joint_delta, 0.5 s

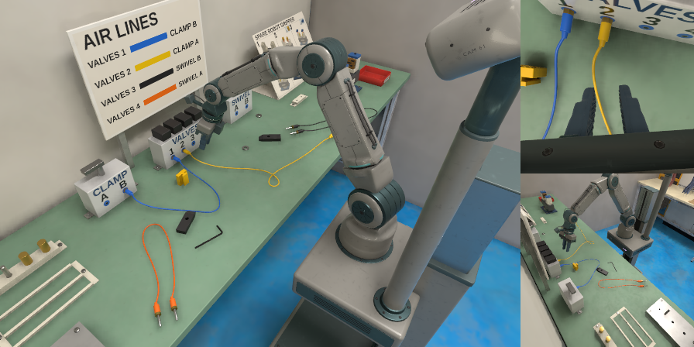R joints 13 30 17 94 -6 39 -12, 659 12 94, 30 8 -95, 29 -96 1, 24. Torso joints 455. Base. Camera -60 691 810, 43 -61 -66, -82 -58 0

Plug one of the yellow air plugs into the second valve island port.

R478543495520485439501500 B500500500
